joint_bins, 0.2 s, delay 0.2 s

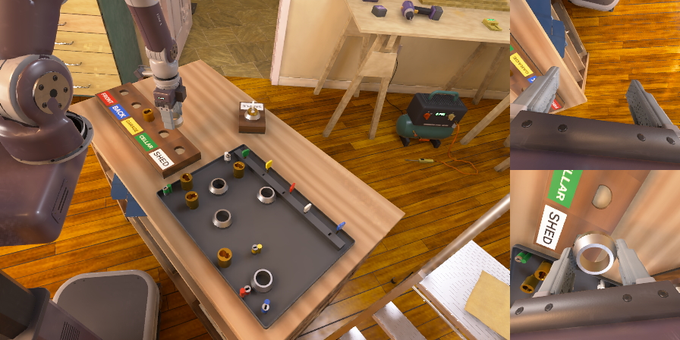R joints 25 33 47 82 -1 18 84, 391 -345 933, -1 0 -100, 95 -31 -1, 57. L joints -24 13 19 119 0 29 25, 346 59 1100, 0 0 -100, 0 100 0, 94. Torso joints 852. Base. Camera -358 -466 1555, 64 -13 -76, -11 -99 7

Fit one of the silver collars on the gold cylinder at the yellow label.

109 144 117 109 127 140 140 123 128 128 128 128 128 128 128 255 128 128 128 128
